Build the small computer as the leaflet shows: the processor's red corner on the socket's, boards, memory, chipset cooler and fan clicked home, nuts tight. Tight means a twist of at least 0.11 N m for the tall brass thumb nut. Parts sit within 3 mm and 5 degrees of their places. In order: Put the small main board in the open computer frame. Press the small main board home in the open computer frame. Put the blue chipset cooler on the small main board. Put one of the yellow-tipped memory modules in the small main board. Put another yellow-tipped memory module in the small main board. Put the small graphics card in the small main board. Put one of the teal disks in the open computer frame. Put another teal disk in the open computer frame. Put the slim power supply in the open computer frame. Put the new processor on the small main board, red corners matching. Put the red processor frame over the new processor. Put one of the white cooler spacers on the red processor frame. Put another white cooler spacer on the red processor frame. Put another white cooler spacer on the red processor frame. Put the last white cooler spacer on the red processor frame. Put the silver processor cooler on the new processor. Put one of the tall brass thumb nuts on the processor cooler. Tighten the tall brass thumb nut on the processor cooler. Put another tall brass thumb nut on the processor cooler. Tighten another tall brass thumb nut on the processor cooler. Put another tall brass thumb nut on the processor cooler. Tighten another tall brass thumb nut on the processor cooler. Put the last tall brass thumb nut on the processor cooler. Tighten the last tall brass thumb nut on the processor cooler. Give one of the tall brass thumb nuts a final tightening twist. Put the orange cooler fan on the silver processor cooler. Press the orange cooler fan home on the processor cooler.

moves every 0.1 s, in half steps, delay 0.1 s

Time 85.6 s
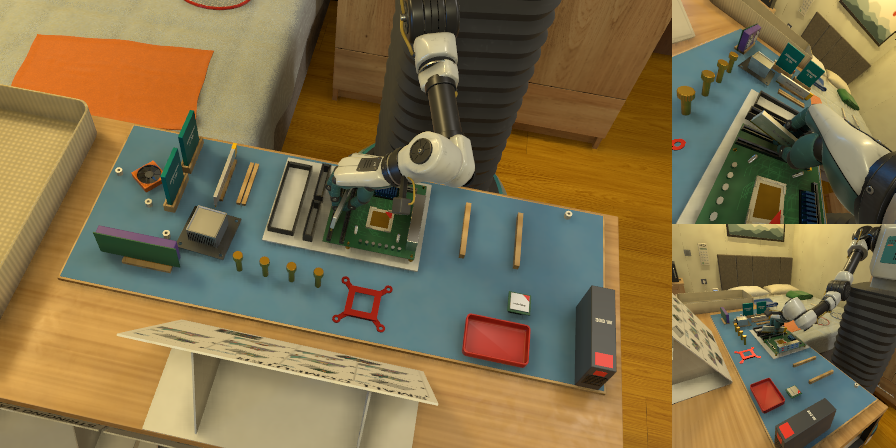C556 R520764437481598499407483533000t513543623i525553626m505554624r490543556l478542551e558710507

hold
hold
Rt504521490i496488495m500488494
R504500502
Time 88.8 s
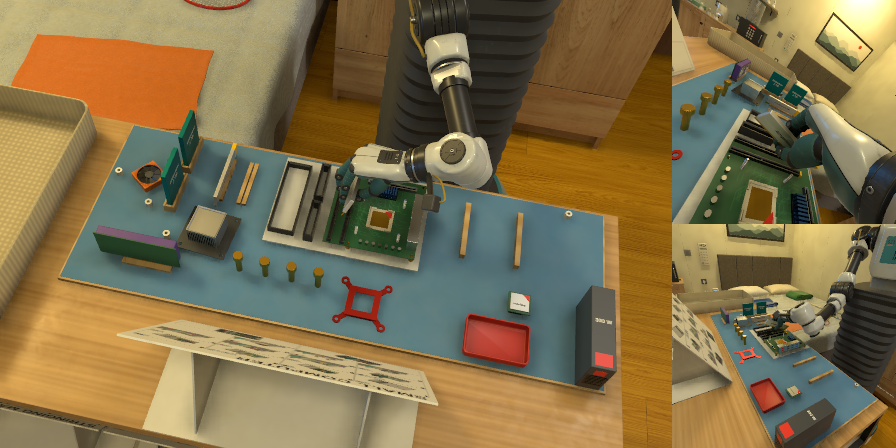C556 R522756437459591499413461529000t514542623i524552626m506553625r490543556l478542551e563711509

R490498511498502489500t499506498i500497499
R492498510498502489500
R497496507500502493500
hold
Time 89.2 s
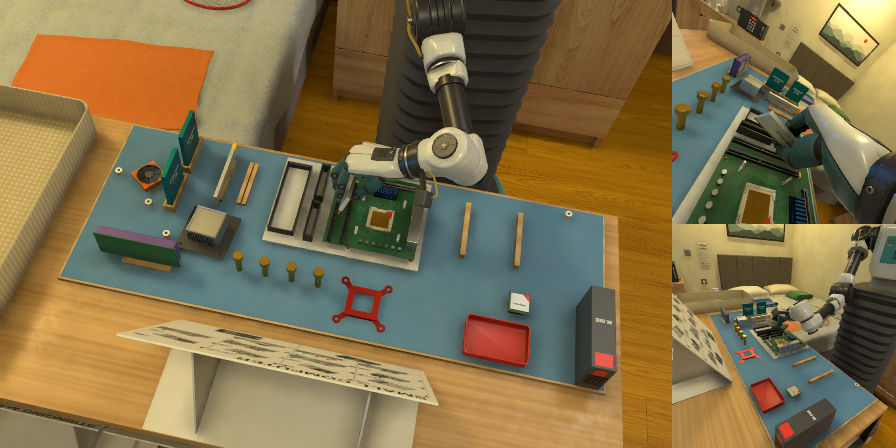C556 R521756438465593499411467530000t514541623i524551625m506553625r490543556l478542551e562713511

hold
R503496501
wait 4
R501498502498500501500
R503500501498498501500
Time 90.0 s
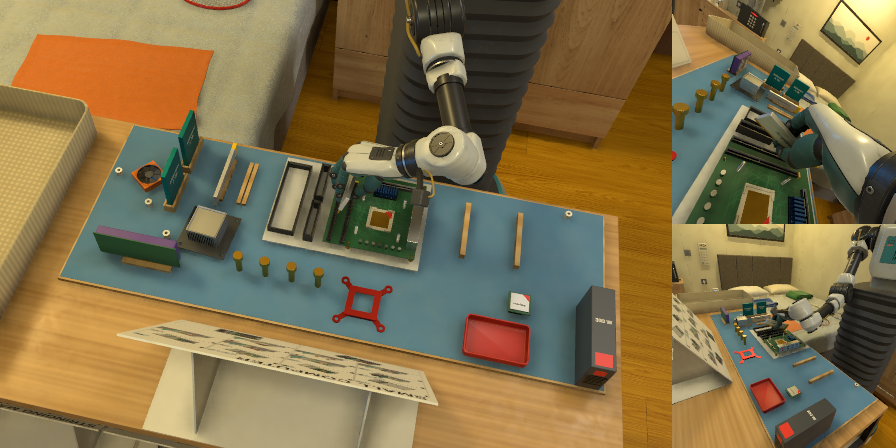C556 R521756438465594499411467531000t513541623i524551625m506553625r490543556l478542551e562713511

R503502501498498501500
R501504502
R501506502
R502506503
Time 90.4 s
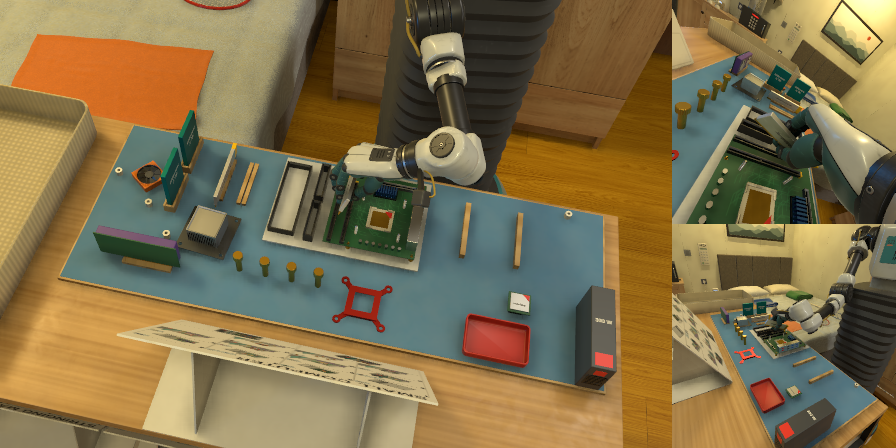C556 R520757438465594498411467530000t513541623i524551625m506553625r490543556l478542551e562713511

R503506501
R501506502t500507498i499499500
R501504502
hold
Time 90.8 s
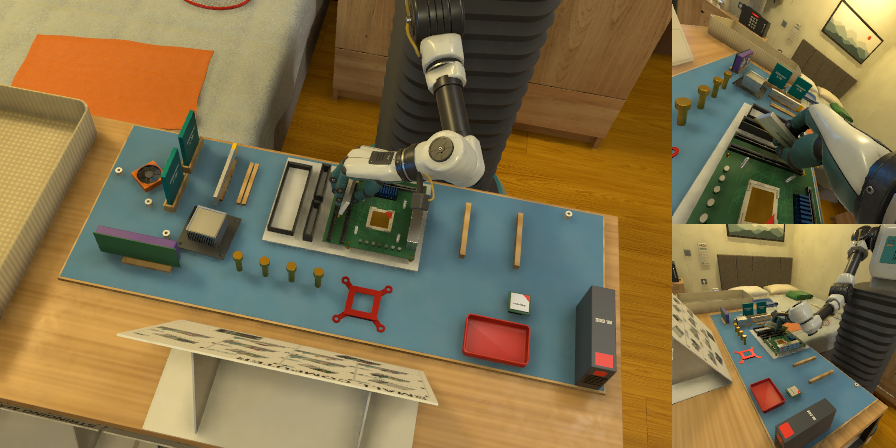C556 R520759438465594498411467530000t513541624i524552626m506553625r490543556l478542551e561713511

hold
hold
R504498502t501512495i499496498m500494497
R503502501t501517493i498493497m500492496
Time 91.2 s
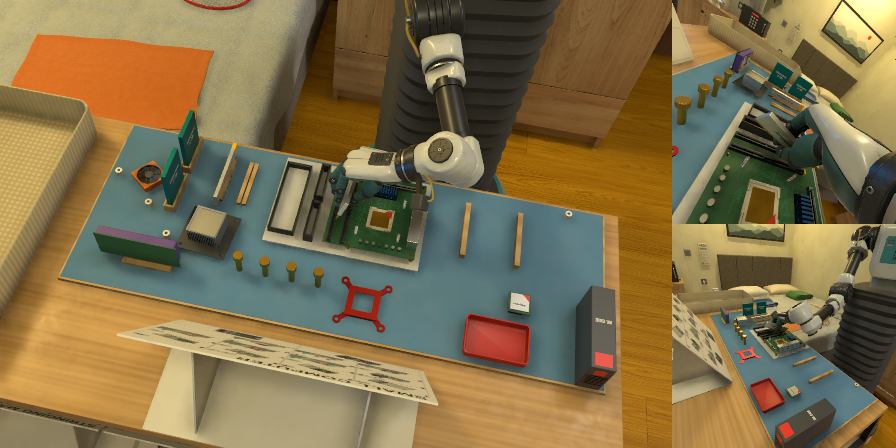C556 R520760438465594498411467530000t513542624i524552626m506553625r490543556l478542551e561713511

R501506502
R501506502i499495498m499491496
R502508503t504511495i498492496m499494497
R501506502i498492497
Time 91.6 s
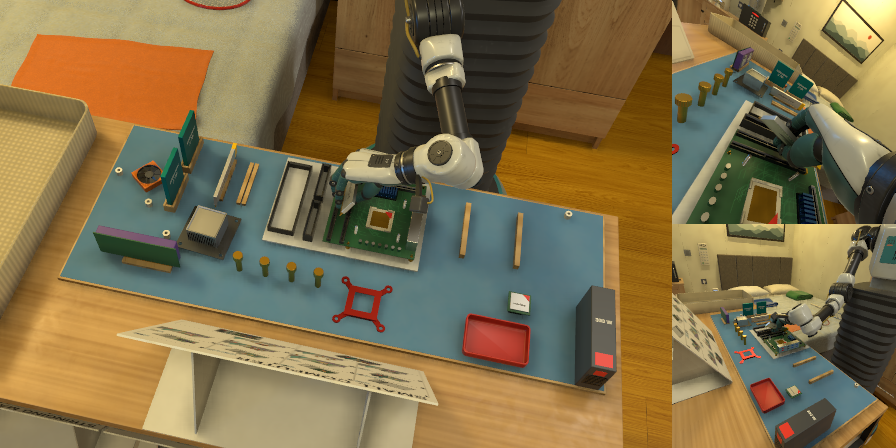C556 R521762438465594498411467530000t514546622i524551625m506552624r490543556l478542551e561713510

R501506502
R503506501t502505498i498495498m500496498r500500499
R504508502i498495498
R501508502t502507498
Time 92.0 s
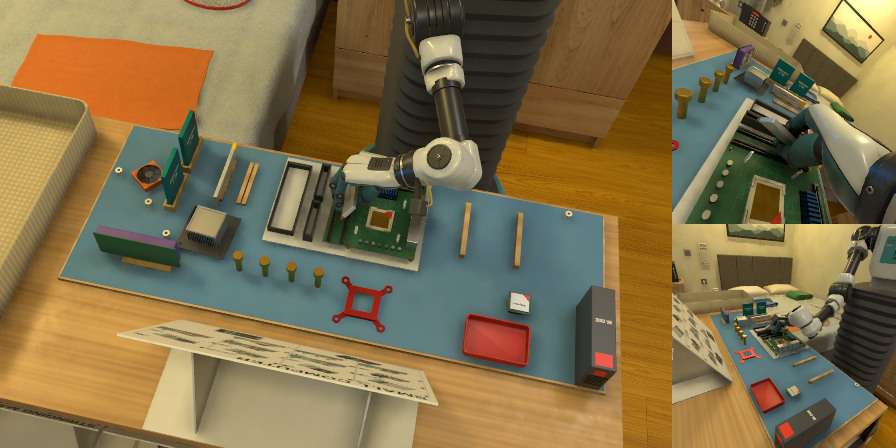C556 R521764438465594498411467530000t515545622i524550625m506552624r490543556l478542551e561712510

R501510502t502510496i498493497m499495497
R501514502t502513495i498492497m499494497
R502516503t503515494i497490496m499493497
Rt503516492i497489495m500492496
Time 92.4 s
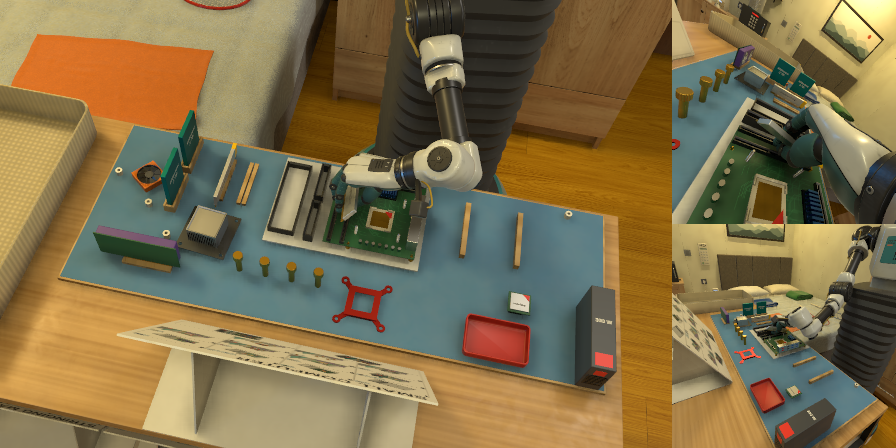C556 R521764438464593498411466531000t515546622i524551625m506551623r490543556l478542551e561712509

Rt503518491i497488495m500491496
hold
hold
Rt502514494i495490496m499493497
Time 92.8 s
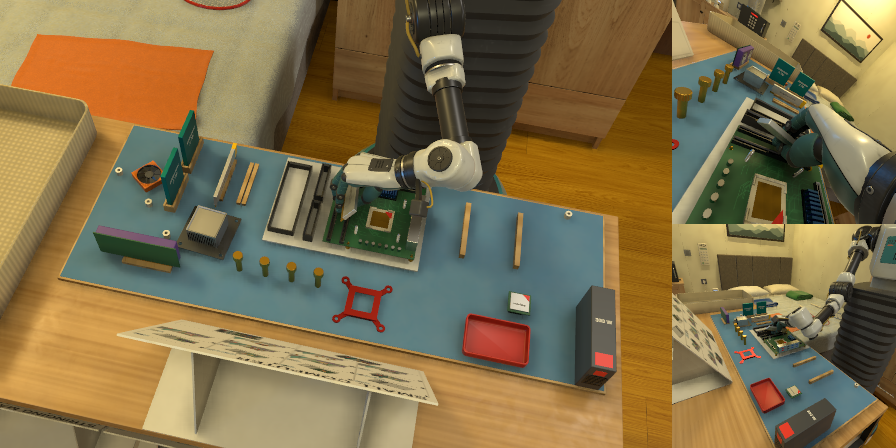C556 R521764438464593498411466531000t516547622i526550625m507550623r490543556l478542551e561712509

R500518500t502515493i495490495r500500501
R501524502t502516492i495489495m499492496
R500528504t502517492
R500498500500500500500t503518491i497487494
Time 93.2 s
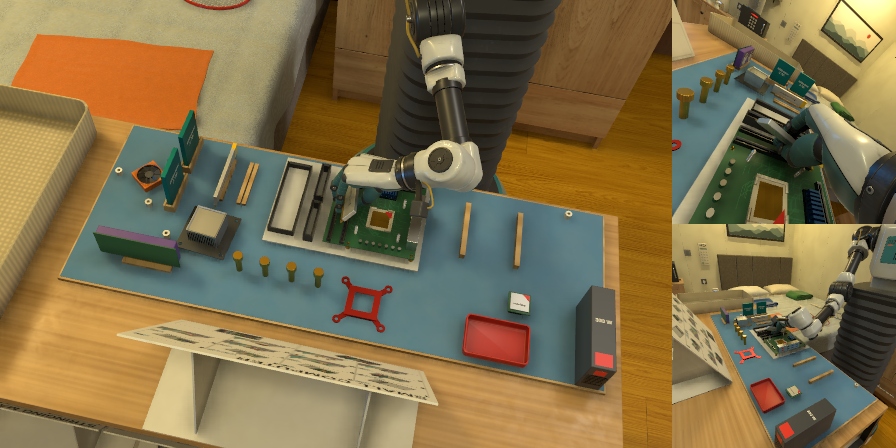C556 R521764437463593497411466531000t515546622i523552626m507551624r490543556l478542551e561711508

R500498500
Rm498491495
Rr500500499
Ri495489495
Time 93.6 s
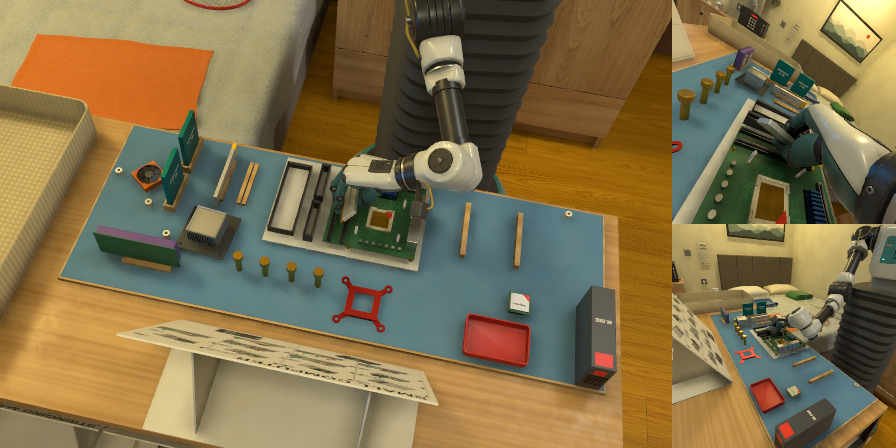C556 R520764437463593497411466531000t515547622i525550625m505550624r490543556l478542551e561711509

hold
Rt503516492m501492496
R502494503t503513495i498490496m501494497
R502488503t503510496i498491496m501495497
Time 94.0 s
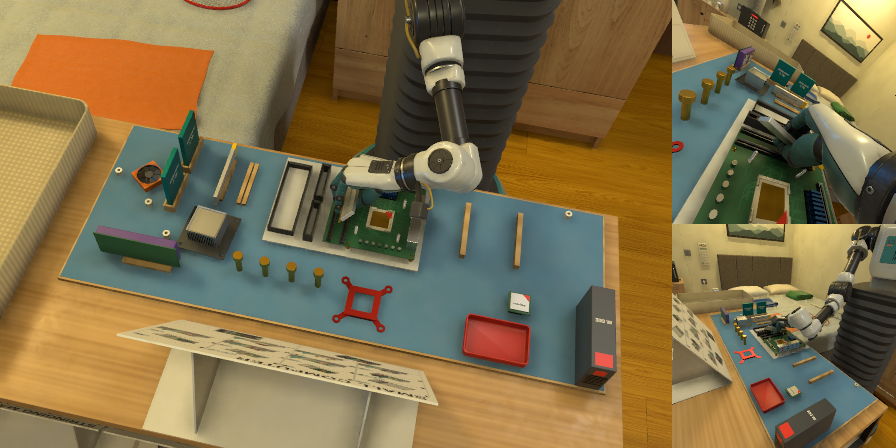C556 R520764437463593497411466531000t515547621i523551625m505550624r490543555l478542551e561712509

R502484503t503508497i498492497m500496498
R502484503
Rt502507497i498493497m500496498
Rt502506497m500497498
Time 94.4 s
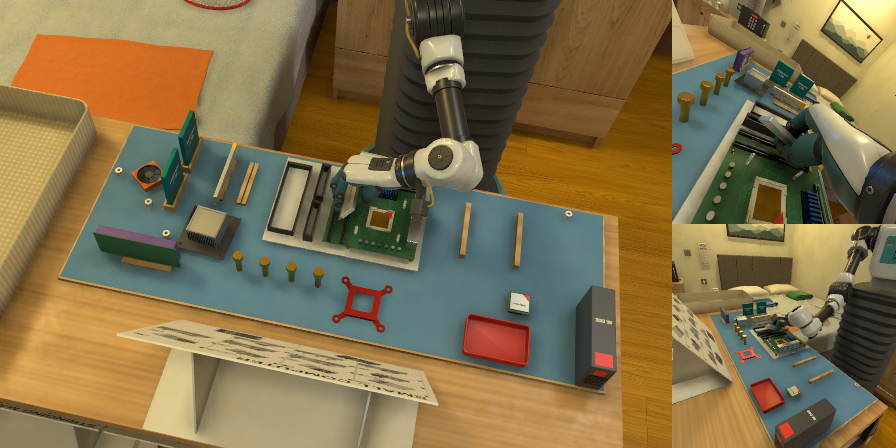C556 R520762438464593497411466531000t515547622i523551626m506550624r490543556l478542551e561712510

hold
R502494499t502506498i499493498
Ri499494498
Rm500497499
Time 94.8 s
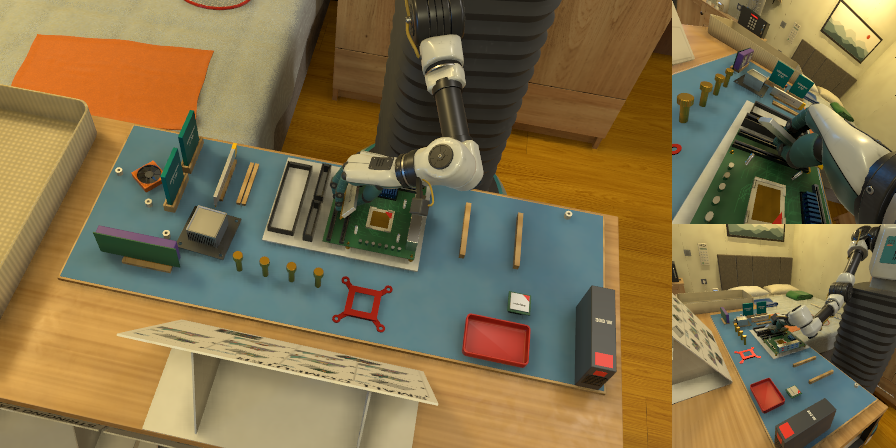C556 R520762437464593497411466531000t515546622i524551626m506551624r490543556l478542551e561712509

hold
hold
R502496503
R508496505503502501500t502503499i498495498m500498499
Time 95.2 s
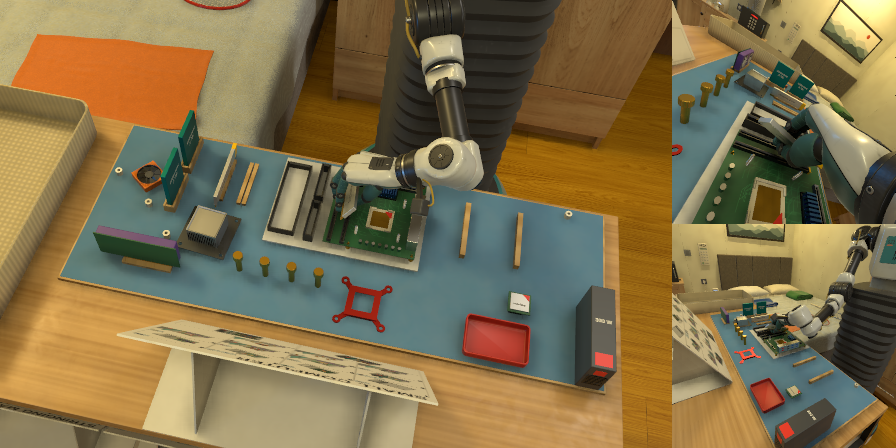C556 R520762437464593497411466531000t515546622i524551626m506551624r490543556l478542551e561712510

R510496505t501500501i499497499m501500500r500500501
R509496504503502501500t501500500r500499502l501499501
Rr500499502l501499502
Ri498495498m500498499r500499502
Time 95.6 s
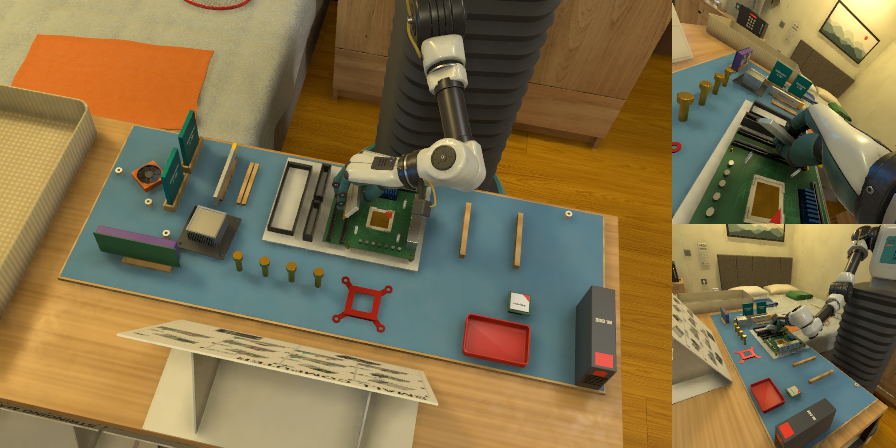C556 R522762438463593500412465531000t516545623i524552626m507551625r490542557l478541552e562711509

Rt500501500
Ri499496499r500500501l500500501
R502498503t500505498i498494498m499497498
R502504503t501508497i498492497m499495498r500500499l500500499
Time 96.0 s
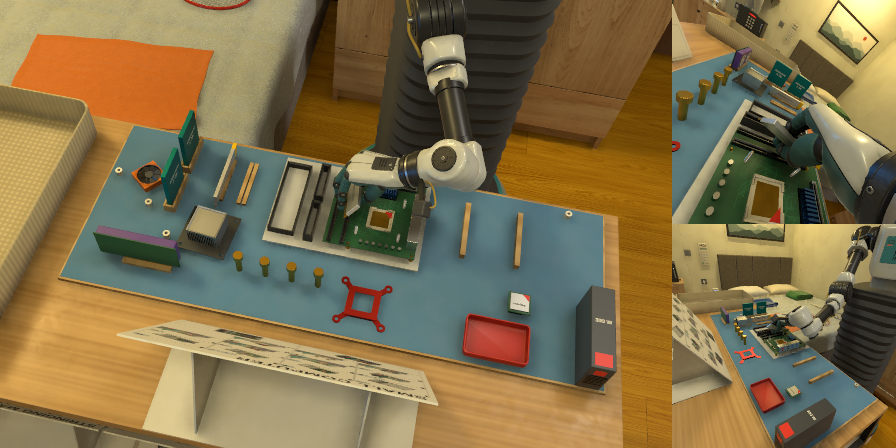C556 R522762438463593500412465531000t516545623i524551626m507551625r490542559l478541553e562711509

R501506502t501511496i497491496m499494497r500501498l500501498
R501508502t502513495i497490496m500493497
R503508501
R503508501r500500499
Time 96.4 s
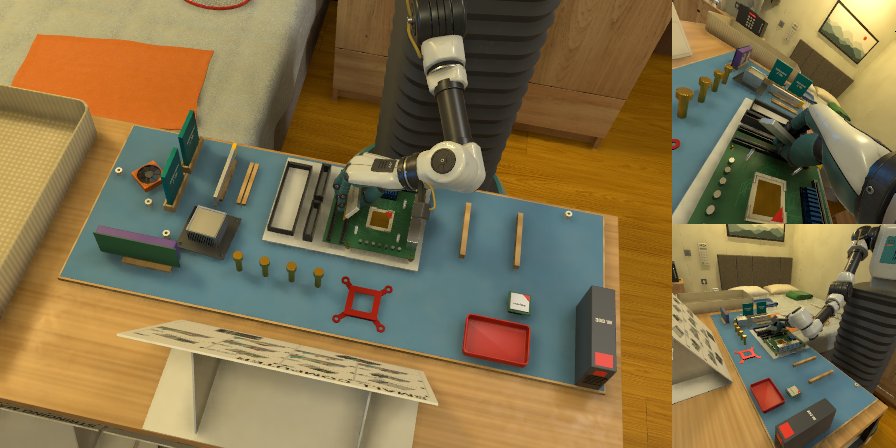C556 R522764438463593500412465531000t516546623i524551626m506550625r490543557l478542552e562711508

R503510501t501513495i497489496m499493496
R501512502t502515493i496487494m498492495
R501516502t502516492i495486493m498491494
R501520502t502517492i495485493m499490494
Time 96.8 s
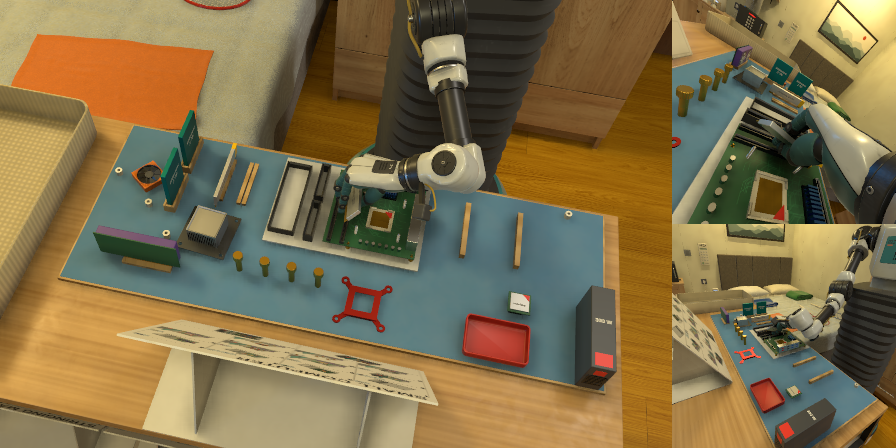C556 R522764438463593499412465532000t516548622i524551626m506550624r490543556l478542551e561710507

R502522503
R502498499500500500500t503516492i498485494
R500496500
hold
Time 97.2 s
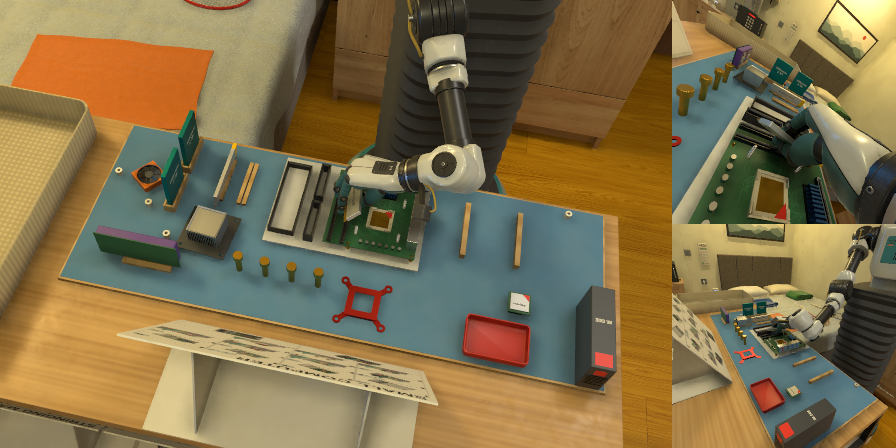C556 R522765438463593499412465532000t517548622i527550626m508550624r490543556l478542551e562710507

Rt501518491i493488495
hold
hold
R501500506502500499500i496486494
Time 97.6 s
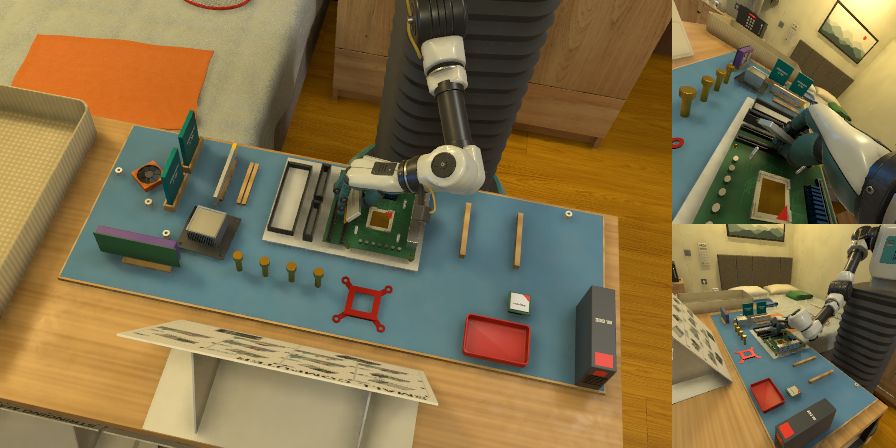C556 R522764437463593499412465532000t516548622i523552626m508550624r490543556l478542551e562710507

R501502509
R501508509
R503512508
R501516506
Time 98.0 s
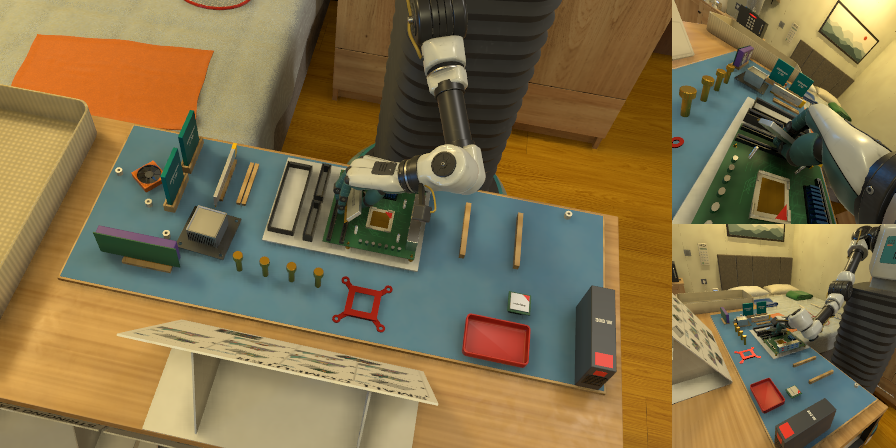C556 R522765437463593499412465532000t516549622i524552626m508550624r490543556l478542551e562710507

R501520506t501517492
R500524507
R500528507i496485494
R501498497500500500500
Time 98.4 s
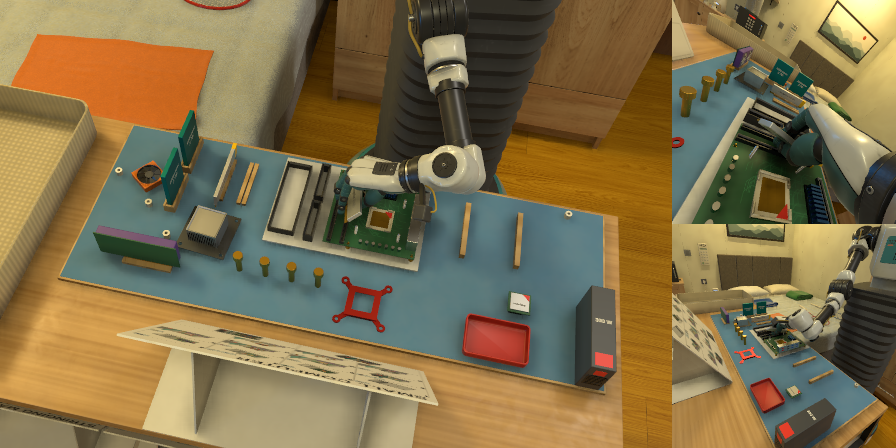C556 R522765437462592498412464532000t516549621i523553626m508550624r490543556l478542551e561709506

hold
R500500500t502517492
Ri498484493
hold
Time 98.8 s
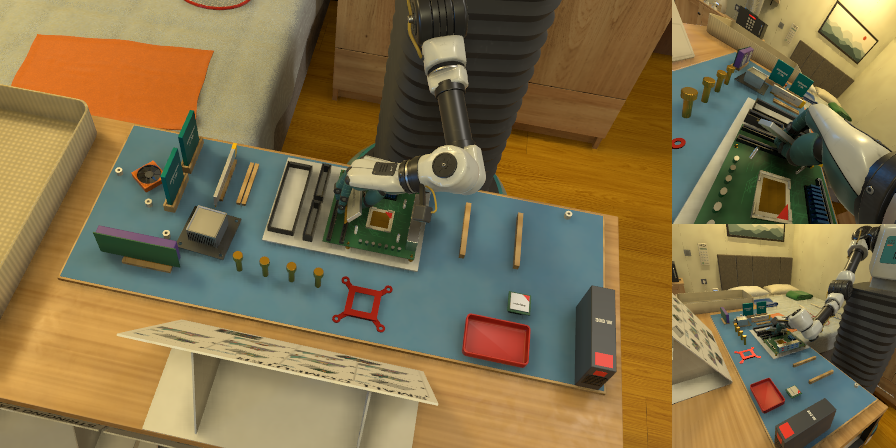C556 R522764437462593498412465532000t516548622i522553626m508550624r490543556l478542551e562709507

Rt502518491
hold
R500498500
R501494502
R501488502
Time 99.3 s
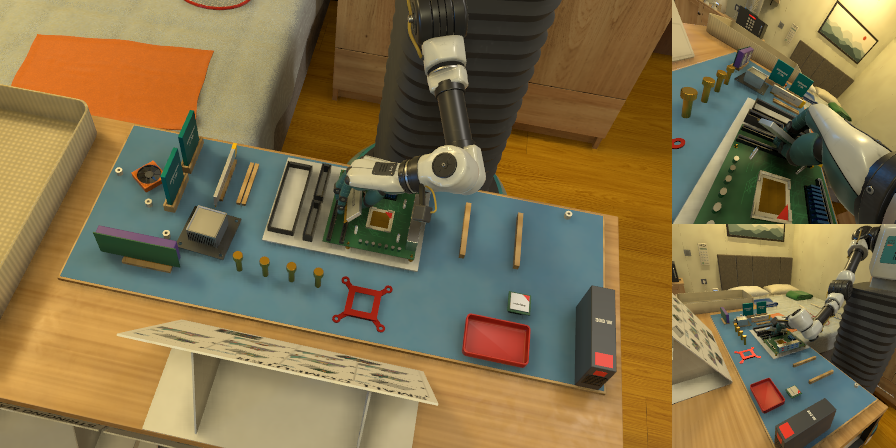C556 R522764437462593499412465532000t516548622i523552626m508549624r490543556l478542551e562709507

R501480502
R503472501
R504466502
R504462502
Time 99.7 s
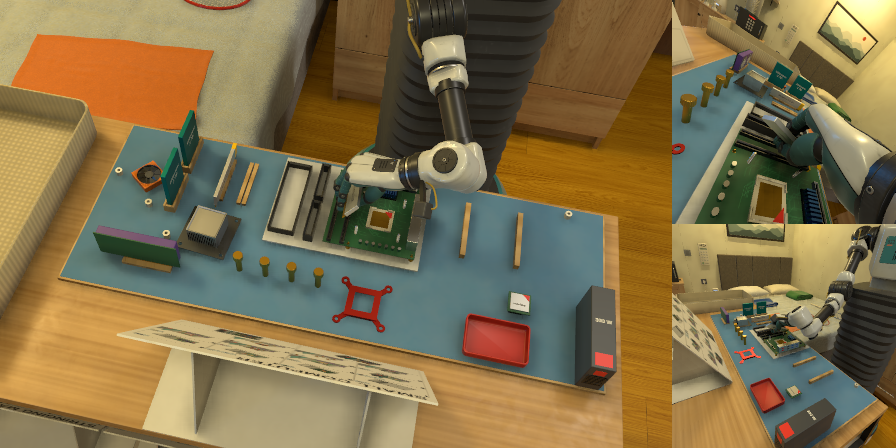C556 R522760437462593498412465532000t516548622i523553626m508549624r490543556l478542551e562711508

R502462503
R501468502
R501476502i497484494
R501486502
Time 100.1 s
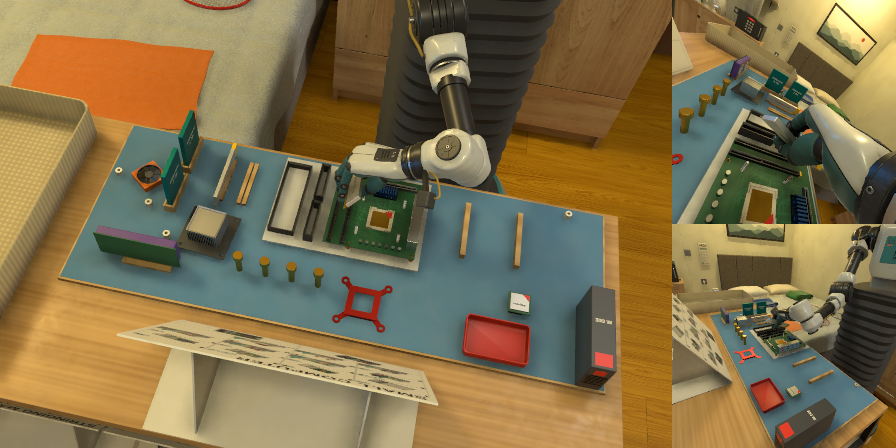C556 R522754437462593498412465532000t517548622i524553626m508549624r490543556l478542551e563711509

hold
Rt501519491
Rt501519490
hold
Rt502520490
hold
R501494497497498499500
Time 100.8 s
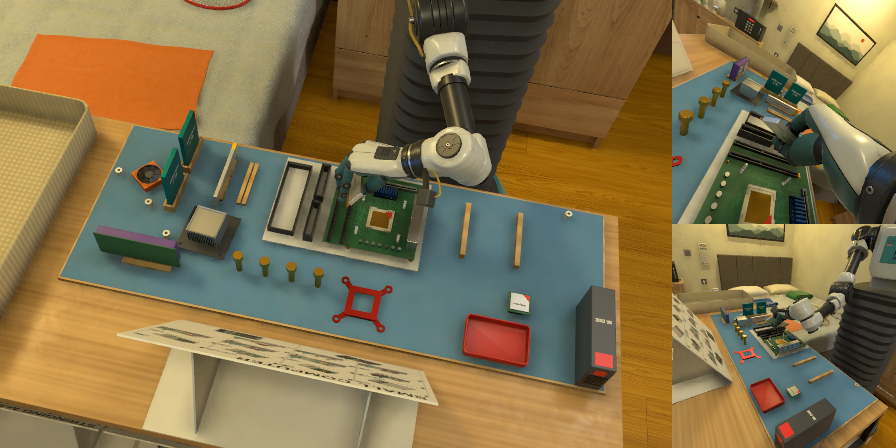C556 R522754437462593499412465532000t517548622i525552626m508549624r490543556l478542551e563711509

R494492483488490500500
R487492471477484500500
R482490467471480499500
R482488467470478497500
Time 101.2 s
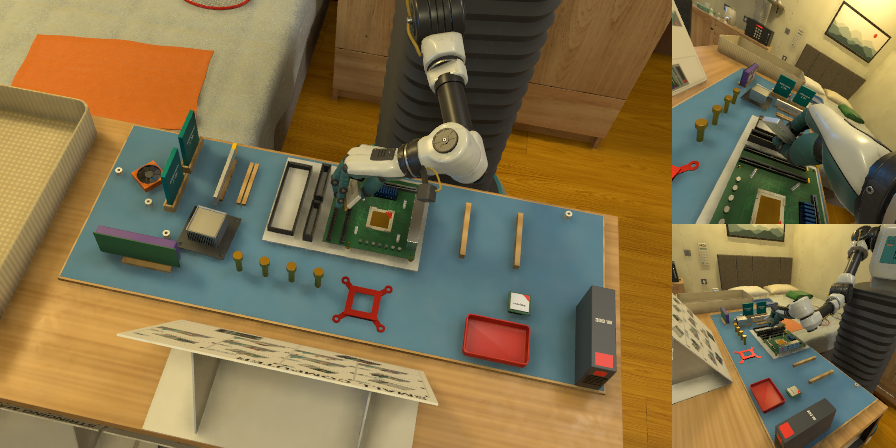C556 R519753431464592483409469528000t517548622i525552626m508549624r490543556l478542551e561714512

R483488468469478496500
R484490470469478496500t503520490
R483490473469478496500
R485490479468478494500
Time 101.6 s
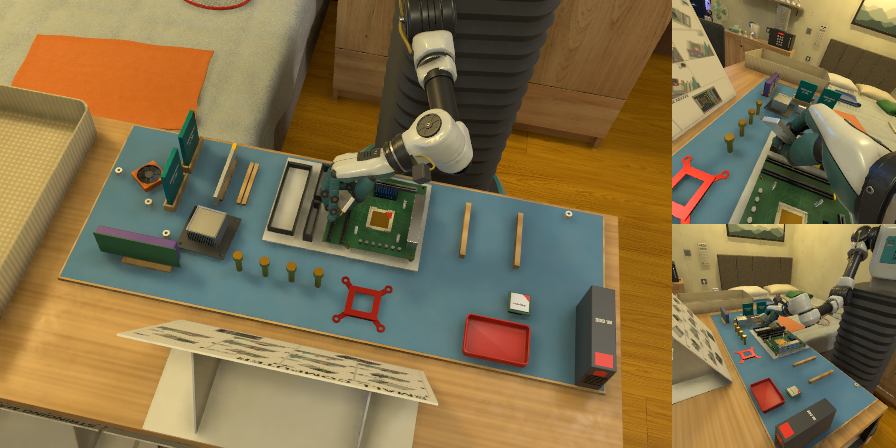C556 R516751423471587459404477519000t517548622i525552626m508549624r490543556l478542551e559719518

R483490484470480493500
R485492491470478493500
R487490494470478490500
R488492500470478490500
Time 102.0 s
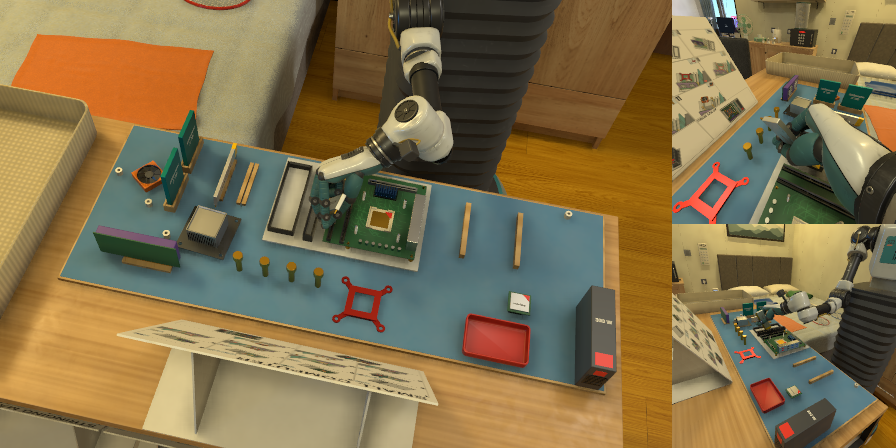C556 R513750419485577438401486508000t517548622i525552626m508549624r490543556l478542551e554725526

R490490504470480490500
R489494509472480489500
R491492512474478488500
R492492517473478486500
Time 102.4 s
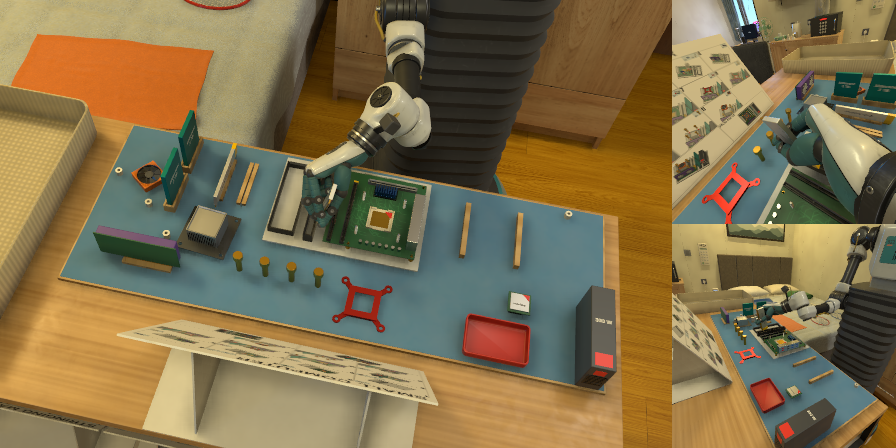C556 R511748420501564423400495494000t517548622i525552626m508549624r490543556l478542551e548730536

R492492521473478486500t504521490
R493492523472478485500
R494492525473478484500t504521489i494484493
R495492526477480486500m497490495
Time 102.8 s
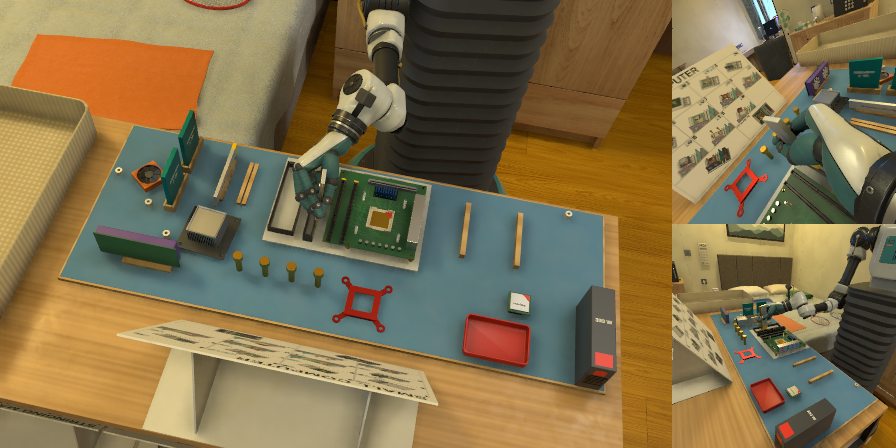C556 R510746424520547414402503479000t517548622i524553626m508549624r490543556l478542551e540733548

R497494521484486489500
R500496512491492494500
R502496503495496496500
hold
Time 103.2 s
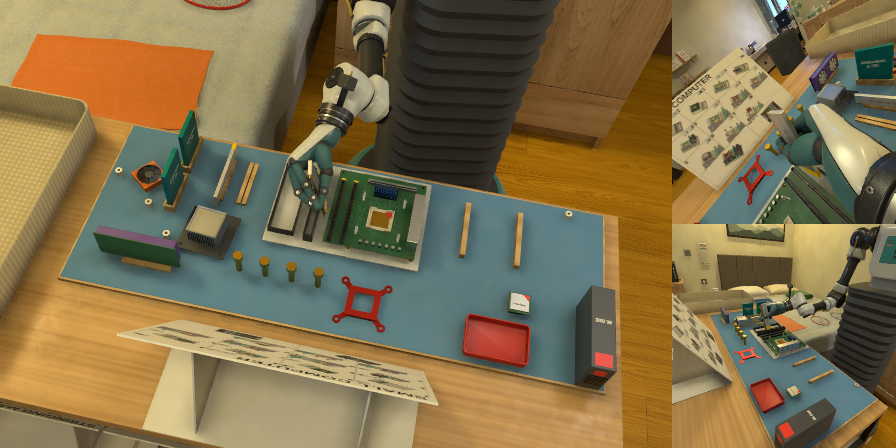C556 R510746426529538412404507472000t513549622i519554627m502547624r490543555l478542551e535733553

hold
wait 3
R502498499
hold
hold
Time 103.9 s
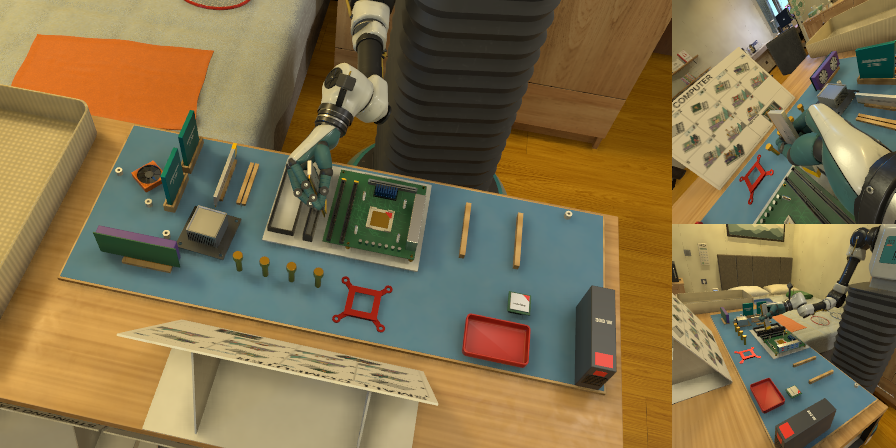C556 R509746426529538412404507472000t513549622i519554627m502547624r490543555l478542551e535733553

hold
B501502498
B507510489
B516522475
B524533462
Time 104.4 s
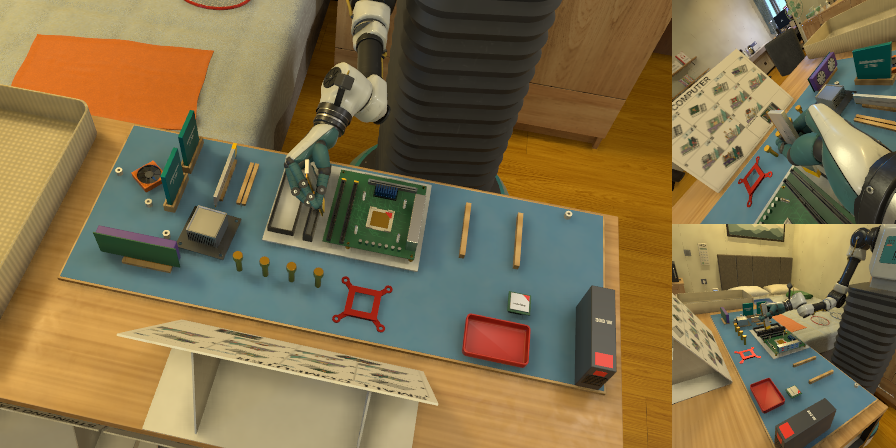C556 R507746427526537411403507475000t513549622i519554627m502547624r490543555l478542551e539733552

B528540455
Ri501483493 B528540455
B524534462
B517524474
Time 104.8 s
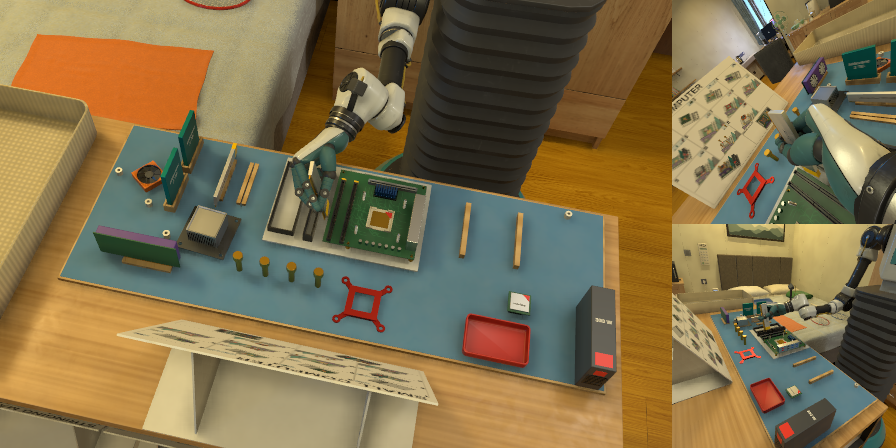C556 R509746425513538409401507489000t514549621i523552626m502547624r490543555l478542551e554733547

Rt506520490 B507509489
Ri497485494
hold
hold
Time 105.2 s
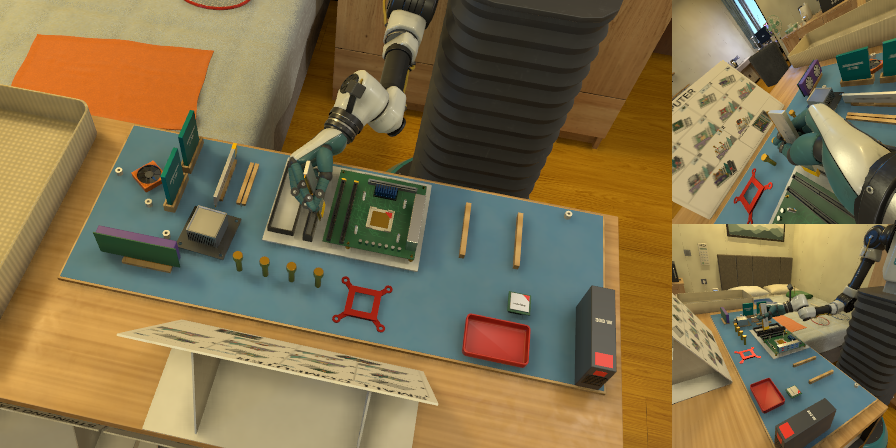C556 R506746426512538408401507490000t515550621i525552626m503547624r490543555l478542551e555733546

Ri495485494
hold
Rt506520490i493484494
hold
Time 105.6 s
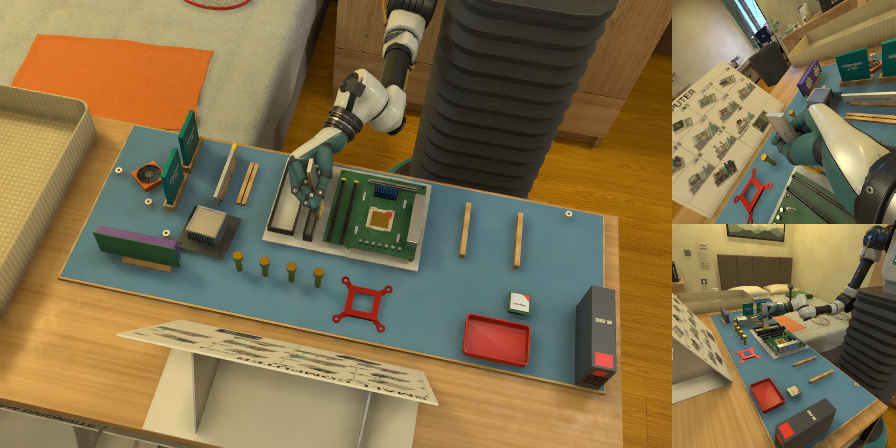C556 R507746425512538408401507490000t516549622i526551626m503546623r490543555l478542551e556733546

Rt506520489m502494496
hold
hold
R503500500m502494496
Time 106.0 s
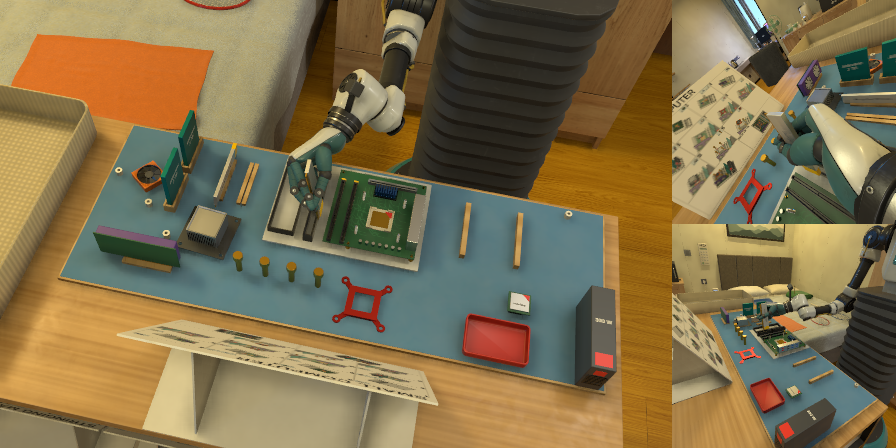C556 R507746426512538408401507489000t515549622i523553626m504546623r490543555l478542551e555733546

R503506500
R501508501m501493495
R500506503
hold
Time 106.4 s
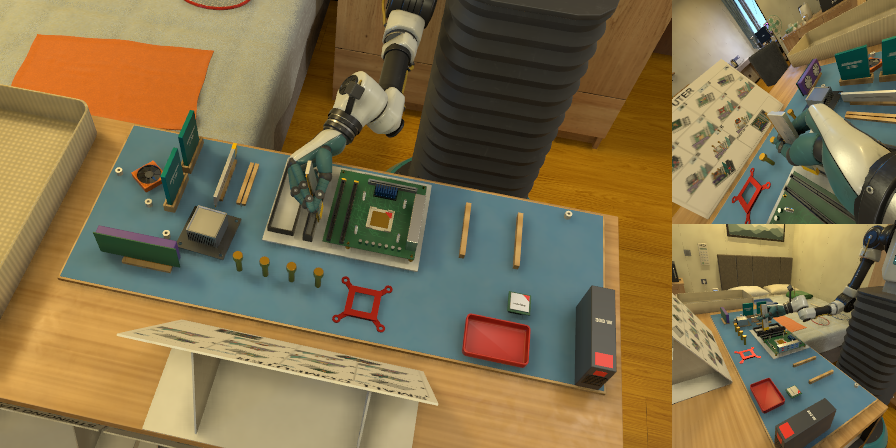C556 R507748426512538408401507489000t517548622i523553627m507546623r490543556l478542551e555733546

Rm498494496
hold
hold
Rt507521489
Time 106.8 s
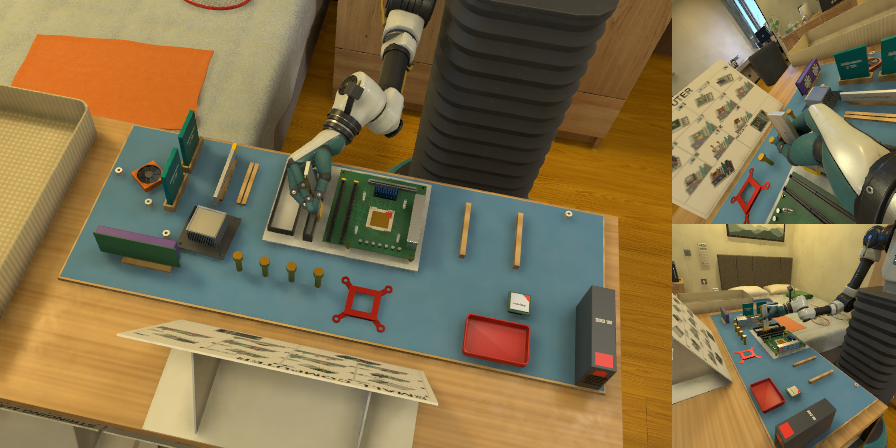C556 R507748426512538408401507489000t515549622i523553626m503546623r490543555l478542551e555733546

hold
hold
R501496499501502507500
R501494499501504513500
R503494500501504516500
